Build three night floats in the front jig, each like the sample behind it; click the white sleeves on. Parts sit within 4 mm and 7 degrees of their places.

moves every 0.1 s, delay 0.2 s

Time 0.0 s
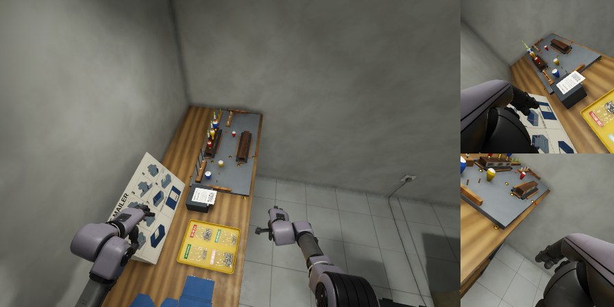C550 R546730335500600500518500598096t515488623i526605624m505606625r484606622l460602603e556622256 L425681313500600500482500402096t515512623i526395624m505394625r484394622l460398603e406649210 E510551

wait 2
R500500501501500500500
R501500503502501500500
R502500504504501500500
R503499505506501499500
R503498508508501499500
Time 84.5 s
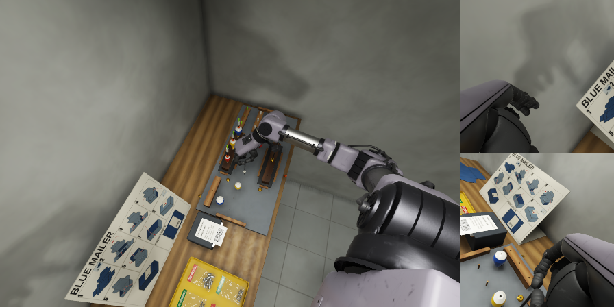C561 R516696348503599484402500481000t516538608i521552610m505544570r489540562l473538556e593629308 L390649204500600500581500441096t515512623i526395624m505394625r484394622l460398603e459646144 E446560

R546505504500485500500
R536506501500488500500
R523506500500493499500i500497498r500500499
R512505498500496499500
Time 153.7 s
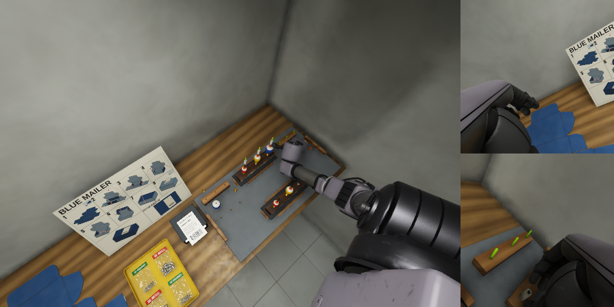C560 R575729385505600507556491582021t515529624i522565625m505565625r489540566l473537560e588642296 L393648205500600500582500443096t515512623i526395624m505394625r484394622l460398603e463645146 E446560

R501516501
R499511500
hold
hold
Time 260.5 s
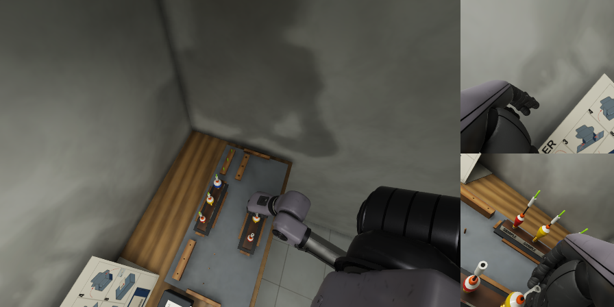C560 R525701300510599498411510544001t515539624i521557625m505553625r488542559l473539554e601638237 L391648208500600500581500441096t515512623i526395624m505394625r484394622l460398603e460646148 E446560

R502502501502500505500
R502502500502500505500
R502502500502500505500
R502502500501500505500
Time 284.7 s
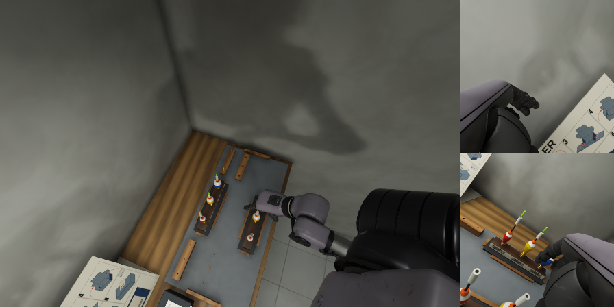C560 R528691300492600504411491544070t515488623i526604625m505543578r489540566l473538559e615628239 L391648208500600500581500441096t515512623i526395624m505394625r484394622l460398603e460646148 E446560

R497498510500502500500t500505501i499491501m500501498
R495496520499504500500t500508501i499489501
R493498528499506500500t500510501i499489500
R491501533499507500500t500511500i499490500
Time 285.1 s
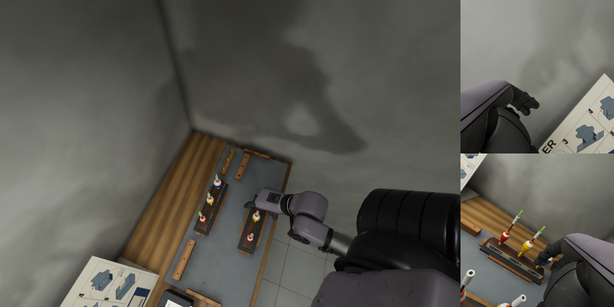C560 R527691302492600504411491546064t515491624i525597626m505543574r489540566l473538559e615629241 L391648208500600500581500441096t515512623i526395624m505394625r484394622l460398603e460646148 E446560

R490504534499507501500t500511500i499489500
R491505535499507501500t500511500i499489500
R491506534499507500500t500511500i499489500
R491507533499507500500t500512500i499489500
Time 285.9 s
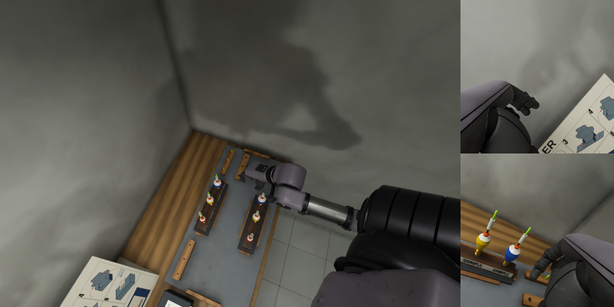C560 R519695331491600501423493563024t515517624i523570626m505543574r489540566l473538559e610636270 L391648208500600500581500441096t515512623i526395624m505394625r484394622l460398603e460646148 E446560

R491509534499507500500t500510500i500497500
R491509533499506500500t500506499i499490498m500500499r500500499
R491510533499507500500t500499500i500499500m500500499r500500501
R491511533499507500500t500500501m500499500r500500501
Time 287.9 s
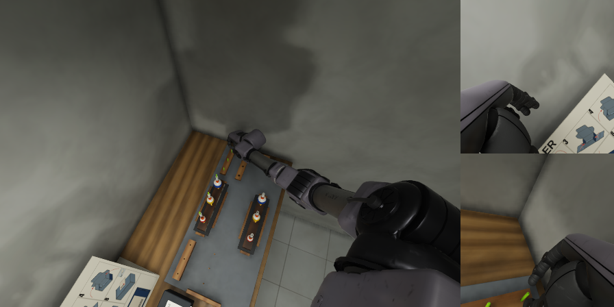C560 R503727388488599496454498589008t515531625i522562626m505544574r489540566l473538559e555645304 L391648208500600500581500441096t515512623i526395624m505394625r484394622l460398603e460646148 E446560

R500501501
R499505504
R497509506
R497513505
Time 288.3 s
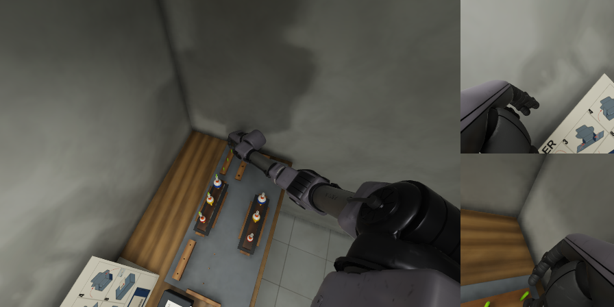C560 R504727389488599497455497589008t515531625i522562626m505544574r489540566l473538559e555645303 L391648208500600500581500441096t515512623i526395624m505394625r484394622l460398603e460646148 E446560

R499517501
R500513499
R500504500
hold
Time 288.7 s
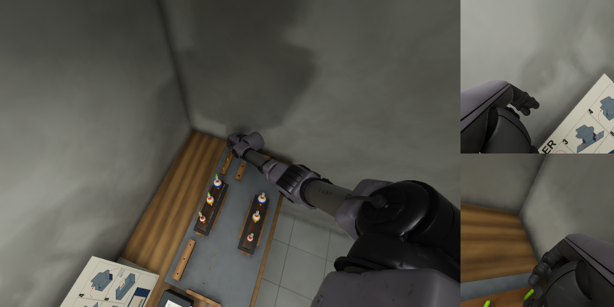C560 R503733390488599497455497589008t515531625i522562626m505544574r489540566l473538559e547642307 L391648208500600500581500441096t515512623i526395624m505394625r484394622l460398603e460646148 E446560

Rt500503500i500498500
Rt500506500i500495500
Rt500506500
Rt500506500i500495500
Rt500505500i500495500
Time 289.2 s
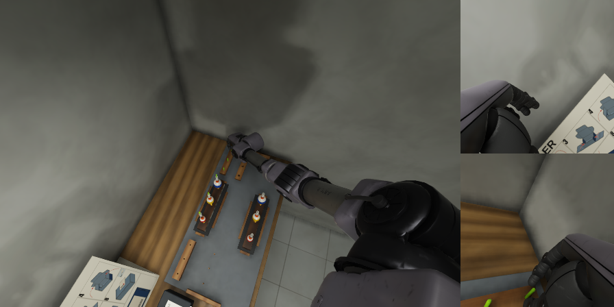C560 R503733390488599497455497589005t515533625i522561626m505544574r489540566l473538559e546642307 L391648208500600500581500441096t515512623i526395624m505394625r484394622l460398603e460646148 E446560

Rt500505500i500495500
Rt500505500i500494500
Rt500503499i500497499
Rt501505498i500496498m500500498r500500498l500500499
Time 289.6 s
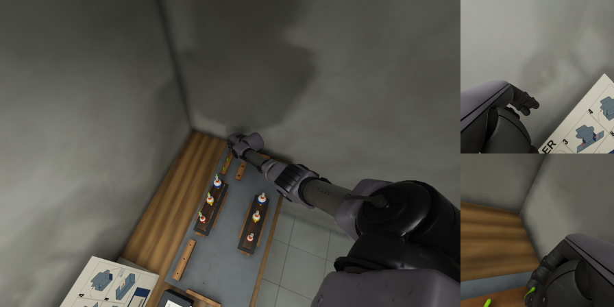C560 R503733390488599497455497589000t515539625i521555626m505544574r489540566l473538559e546642307 L391648208500600500581500441096t515512623i526395624m505394625r484394622l460398603e460646148 E446560

Ri500496497m500500497r500500497l500500498
Rl500500497
Rm500500497r500501498
hold
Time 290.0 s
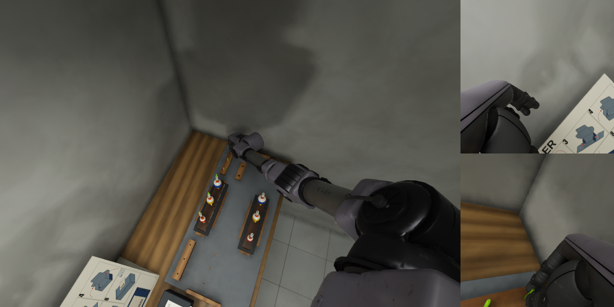C560 R503733390488599497455497589000t514539625i521553626m505544572r489540564l473538558e546642307 L391648208500600500581500441096t515512623i526395624m505394625r484394622l460398603e460646148 E446560

R499498500
R499488500
R501477500
R502467497
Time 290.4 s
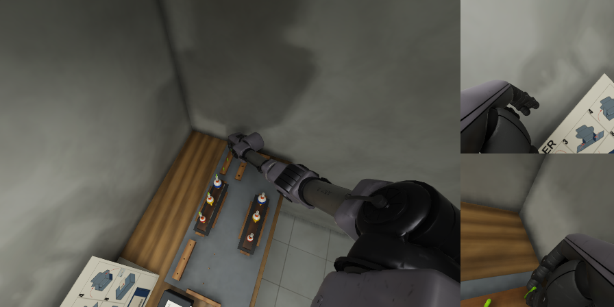C560 R503733390488599497455497589000t515540624i521555625m505544570r489541562l473538556e546642307 L391648208500600500581500441096t515512623i526395624m505394625r484394622l460398603e460646148 E446560

R502461491500499500500
R505460480
R509461470
R512467460499499501500
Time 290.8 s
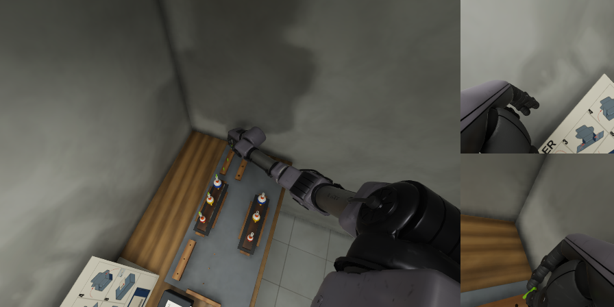C560 R503720388488599497454497589000t515540624i521555625m505544570r489541562l473538556e559645302 L391648208500600500581500441096t515512623i526395624m505394625r484394622l460398603e460646148 E446560

R513473455499498501500
R513478453
R513482453500498500500
R513484451
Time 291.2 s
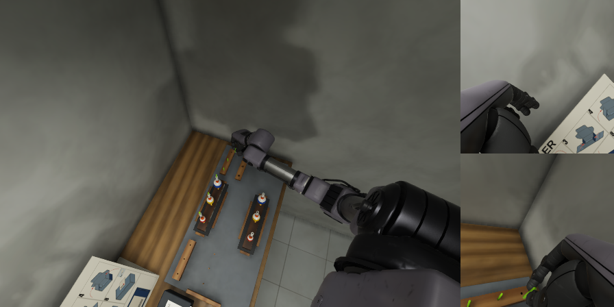C560 R508705373488599497453497588000t515540624i521555625m505544570r489541562l473538556e580646293 L391648208500600500581500441096t515512623i526395624m505394625r484394622l460398603e460646148 E446560

R514486450499498500500
R514486450
R514487451499498501500
R514489450
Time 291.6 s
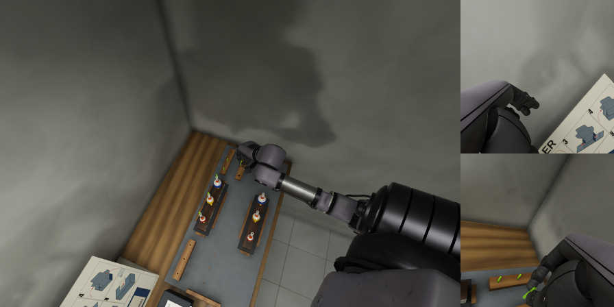C560 R514697349488599498451496587000t515540624i521555625m505544570r489541562l473538556e598643277 L391648208500600500581500441096t515512623i526395624m505394625r484394622l460398603e460646148 E446560

R514490450499498500500
R514491449499498500500
R514492450500498500500
R514493450
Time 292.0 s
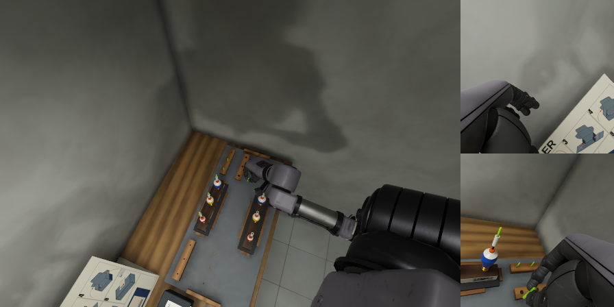C560 R520692330487599497450496586000t515540624i521555625m505544570r489541562l473538556e604641263 L391648208500600500581500441096t515512623i526395624m505394625r484394622l460398603e460646148 E446560

R513493453
R510496466499499500500
R506498477
R503499487500499501500
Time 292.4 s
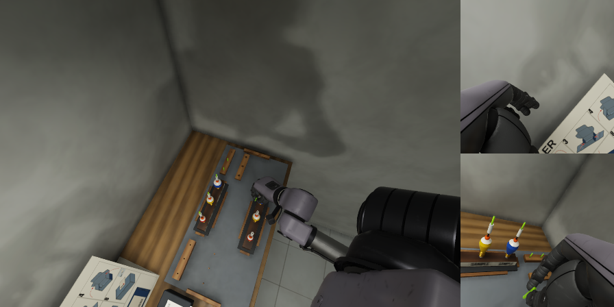C560 R525688310488599498448496585000t515540624i521555625m505544570r489541562l473538556e604636235 L391648208500600500581500441096t515512623i526395624m505394625r484394622l460398603e460646148 E446560

R502500492
R502500495499499500500
R501500496
hold
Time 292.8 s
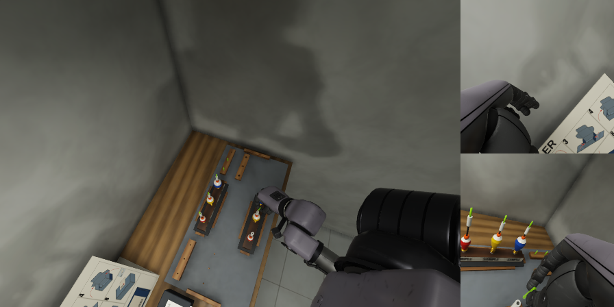C560 R527688302487599497447495585000t515540624i521555625m505544570r489541562l473538556e602632225 L391648208500600500581500441096t515512623i526395624m505394625r484394622l460398603e460646148 E446560

hold
hold
R500503501
R499507502
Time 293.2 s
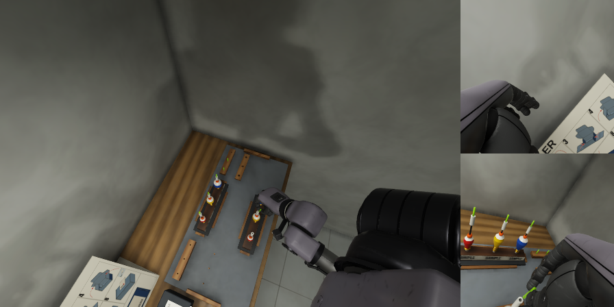C560 R528688301487599496447496585000t515540624i521555625m505544570r489541562l473538556e602631224 L391648208500600500581500441096t515512623i526395624m505394625r484394622l460398603e460646148 E446560

R499508502
R499508501
R499506500
R500505500
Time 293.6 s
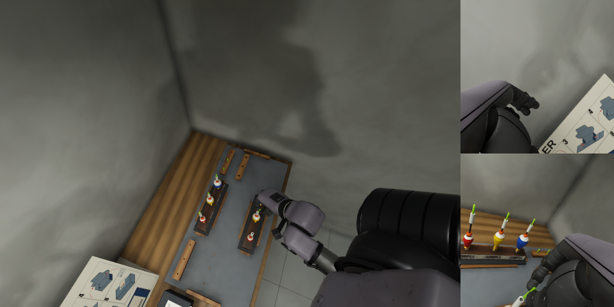C560 R527690302487599496447496585000t515540624i521555625m505544570r489541562l473538556e602632225 L391648208500600500581500441096t515512623i526395624m505394625r484394622l460398603e460646148 E446560

R500504500
R500503501
hold
R500501500
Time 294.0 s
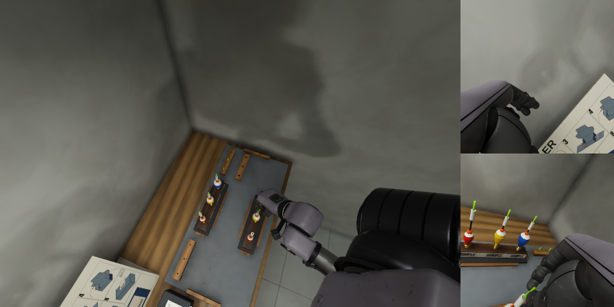C560 R527693302487599496447496585000t515540624i521555625m505544570r489541562l473538556e602633225 L391648208500600500581500441096t515512623i526395624m505394625r484394622l460398603e460646148 E446560

hold
hold
hold
R501504499
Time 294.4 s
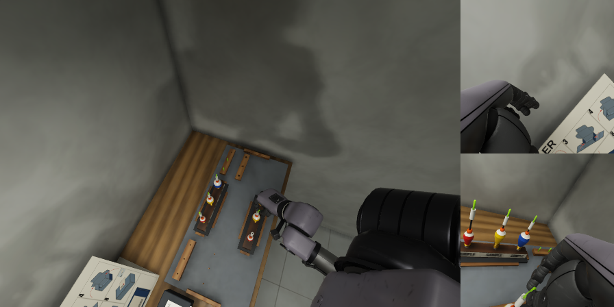C560 R527693302487599496447496585000t515540624i521555625m505544570r489541562l473538556e602633225 L391648208500600500581500441096t515512623i526395624m505394625r484394622l460398603e460646148 E446560

R502507497
R503506494
R504503493t502504499r500500499l500501499
R504502495
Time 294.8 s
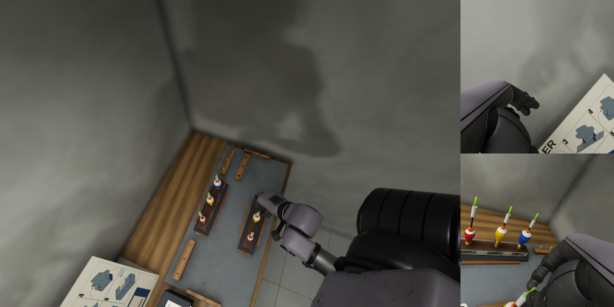C560 R528695301487599496447496585000t515540624i521555625m505544570r489541562l473538556e602632225 L391648208500600500581500441096t515512623i526395624m505394625r484394622l460398603e460646148 E446560

hold
R499500502
R497500504
R497500505
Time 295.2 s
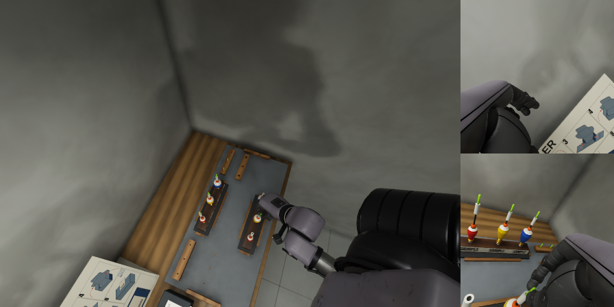C560 R529695299487599496447496585000t515540624i521555625m505544570r489541562l473539555e602631223 L391648208500600500581500441096t515512623i526395624m505394625r484394622l460398603e460646148 E446560

R499500504
R500500502
hold
hold
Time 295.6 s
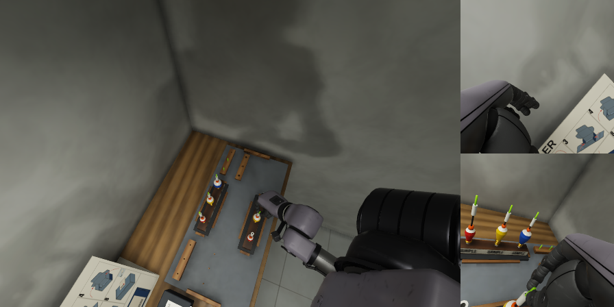C560 R528695301487599496447496584000t515540624i521555625m505544570r489541562l473539555e602632225 L391648208500600500581500441096t515512623i526395624m505394625r484394622l460398603e460646148 E446560

R499500501
hold
R499500501
Rt501503499i500497499
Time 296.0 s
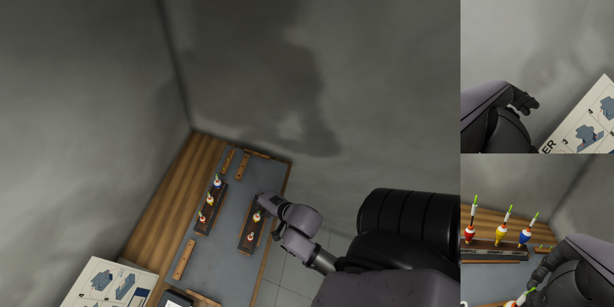C560 R528695302487599496447496585000t515540624i521555625m505544570r489541562l473539555e602632225 L391648208500600500581500441096t515512623i526395624m505394625r484394622l460398603e460646148 E446560

Rt500501500i500499500
Rt500499500i500501500
hold
Rt500499500i500501500
Rt500499500i500501500
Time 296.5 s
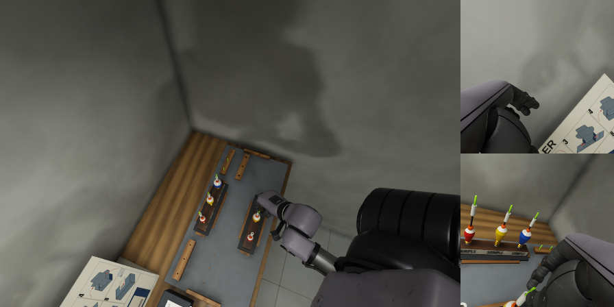C560 R528695302487599496447496585000t515540625i521556626m505544570r489541562l473539555e602633226 L391648208500600500581500441096t515512623i526395624m505394625r484394622l460398603e460646148 E446560

Rt500497500i500503500
Rt500494500i500505500m500500501r500500501l500500501
Ri500504500m500500503r500499503l500499503
Ri500502500m500500504
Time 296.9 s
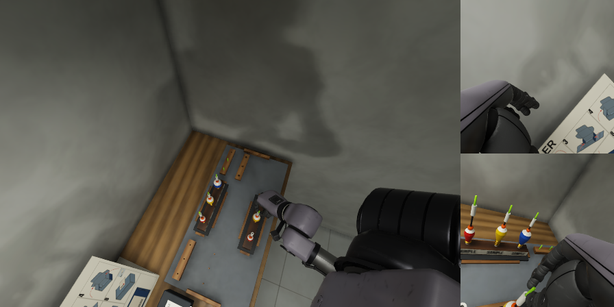C560 R528695302487599496447496585000t515537625i521558626m505544570r489541562l473539555e602633226 L391648208500600500581500441096t515512623i526395624m505394625r484394622l460398603e460646148 E446560

Rr500499503l500499503
Rr500500502
hold
hold
